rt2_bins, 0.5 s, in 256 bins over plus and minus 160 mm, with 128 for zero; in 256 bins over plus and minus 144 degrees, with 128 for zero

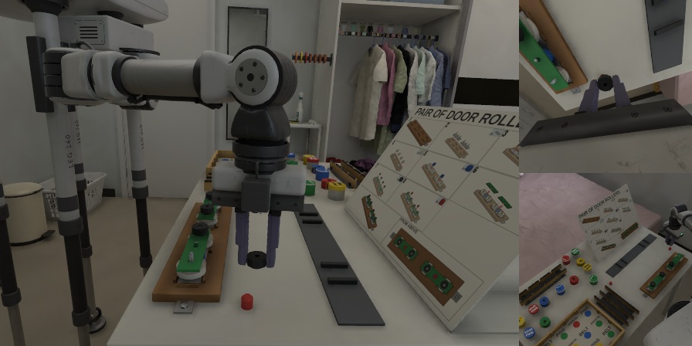R 712 -439 68, 1 0 -100, 99 12 1, 26. Base. Camera 792 -794 274, -22 94 -25, 97 23 4

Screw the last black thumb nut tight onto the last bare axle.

0 66 130 134 128 128 170 255 128 128 128
